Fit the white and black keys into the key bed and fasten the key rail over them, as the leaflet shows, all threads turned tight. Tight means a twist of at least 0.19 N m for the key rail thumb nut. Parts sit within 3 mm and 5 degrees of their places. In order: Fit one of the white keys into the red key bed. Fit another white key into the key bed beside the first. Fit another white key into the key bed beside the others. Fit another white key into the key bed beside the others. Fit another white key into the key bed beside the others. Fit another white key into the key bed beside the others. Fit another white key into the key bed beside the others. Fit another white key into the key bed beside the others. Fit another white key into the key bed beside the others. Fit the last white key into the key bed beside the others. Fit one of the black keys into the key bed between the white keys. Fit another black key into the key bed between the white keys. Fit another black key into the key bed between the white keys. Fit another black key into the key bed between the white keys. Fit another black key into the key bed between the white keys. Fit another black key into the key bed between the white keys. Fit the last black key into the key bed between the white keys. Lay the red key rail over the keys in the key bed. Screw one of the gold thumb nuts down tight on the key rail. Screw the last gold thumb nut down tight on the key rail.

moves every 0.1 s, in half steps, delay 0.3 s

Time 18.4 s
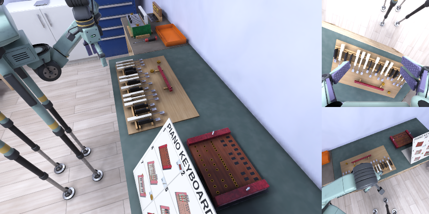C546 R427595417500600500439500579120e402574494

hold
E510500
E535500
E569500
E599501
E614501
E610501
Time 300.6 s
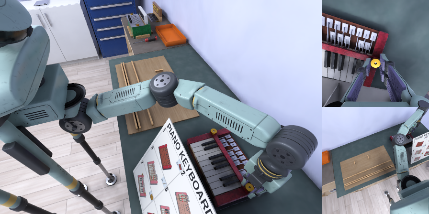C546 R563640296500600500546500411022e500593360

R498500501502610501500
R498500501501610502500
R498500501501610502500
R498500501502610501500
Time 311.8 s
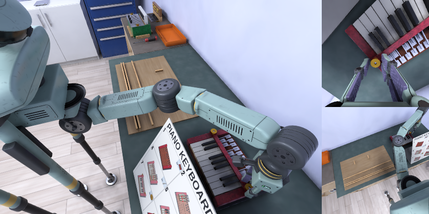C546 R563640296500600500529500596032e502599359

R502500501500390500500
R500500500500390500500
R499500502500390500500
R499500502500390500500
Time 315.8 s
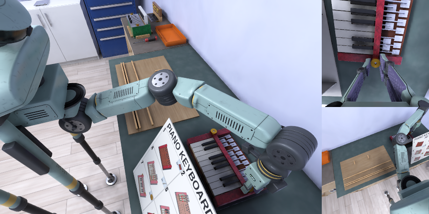C546 R563640296500600500596500528023e499590359

R498500501500612500500
R498500501499610502500
R498500501499612502500
R498500501500610500500
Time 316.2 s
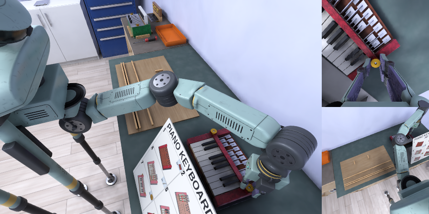C546 R563640296500600500588500453022e500592360

R498500501500610500500
R498500501500610500500
R498500501502612501500
R498500501502612501500
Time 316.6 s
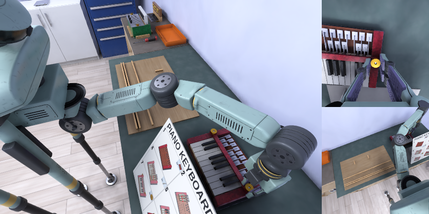C546 R563640296500600500529500404022e500593360

R498500501501610502500
R498500501501610502500
R498500501500608500500
R498500501500610500500
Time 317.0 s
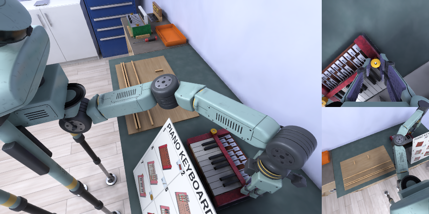C546 R563640296501600500451500413022e501595360

R499500502502610501500
R499500502502608501500
R499500502502610501500
R499500502500610500500
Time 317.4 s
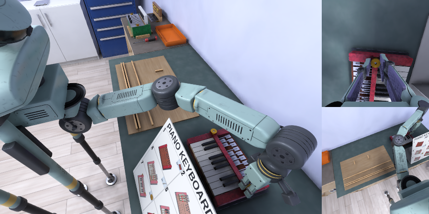C546 R563640296500600499404500472022e501596360

R499500502500612500500
R499500502500610500500
R499500502500610500500
R499500502500610500500
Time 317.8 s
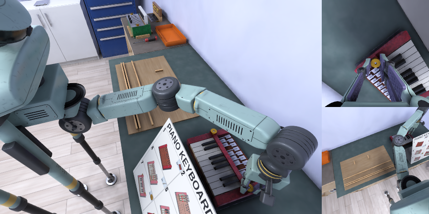C546 R563640296500600500412500548022e501597360

R499500502500610500500
R499500502500608500500
R500500500500610500500
R500500500501610498500
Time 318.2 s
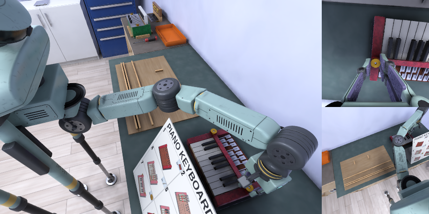C546 R563640296500600500472500596022e502598360

R500500500501604498500
R500500500500566500500
hold
hold
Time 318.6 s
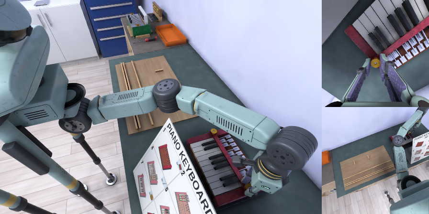C546 R563640296500600500549500587022e502599359

hold
R500500500500500500510
R500500500500500500509
hold
hold
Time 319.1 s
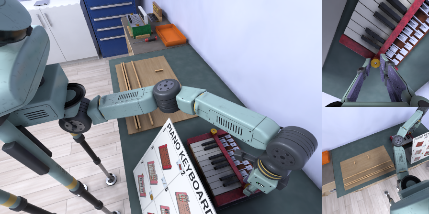C546 R563640296500600500565500576022e502599360

hold
hold
R500500500500476500500
R500500500500432500500
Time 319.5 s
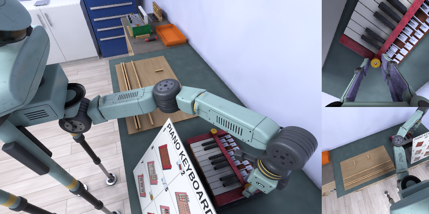C546 R563640296500600500565500576032e502599360

R500500500500398500500
R502500501500386500500
R501500502500384500500
R500500500500386500500
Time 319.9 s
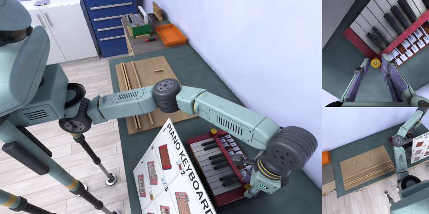C546 R563640296500600500539500592032e502599360

R500500500500384500500
R500500500500384500500
R501500502500384500500e500502500
R501500502500384500500
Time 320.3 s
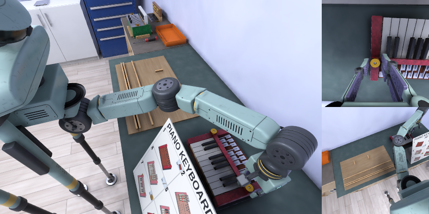C546 R563640296500600500459500591032e502598360

R500500500500386500500
R500498500500386500500
R498498499500384500500
R499500502500386500500
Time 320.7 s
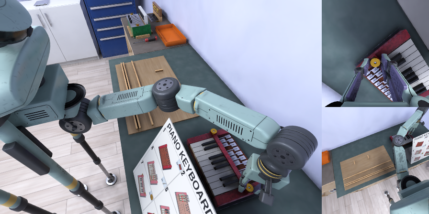C546 R563641296500600500405500531032e501598360

R499502502500386500500
R500500500500386500500
R498500499500386500500
R498500499500384500500
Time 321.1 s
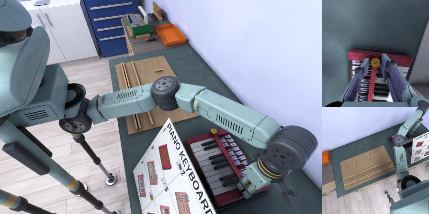C546 R563640296500600500413500451032e501597360

R500500500500386500500
R500500500500384500500
R498500499500386500500
R500500500500386500500
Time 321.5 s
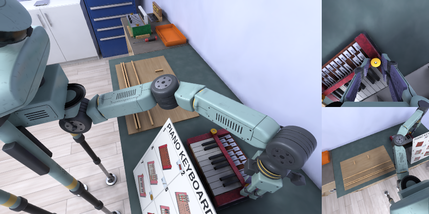C546 R563640296500600500476500403032e501595360

R500500500500386500500
R501498498500386500500
R501500498500384500500
R501500498500386500500
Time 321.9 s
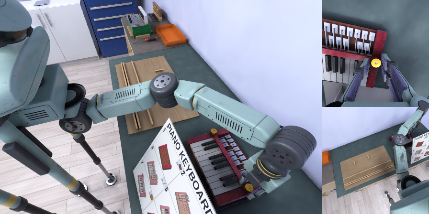C546 R563640296500600500555500416032e500593360

R500500500500384500500
R500498500500386500500
R500500500500410500500
R500500500500452500500
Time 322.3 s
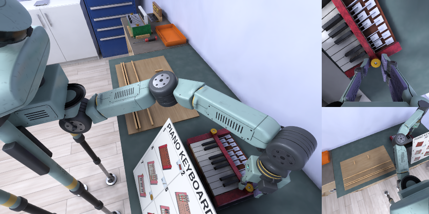C546 R563640296500600500599500484032e500591359

hold
hold
R500500500500500500500
hold
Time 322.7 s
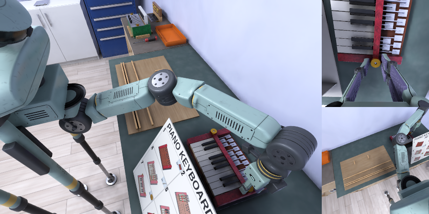C546 R563640296500600500594500534032e499590359

hold
R500500500500500500486
hold
hold
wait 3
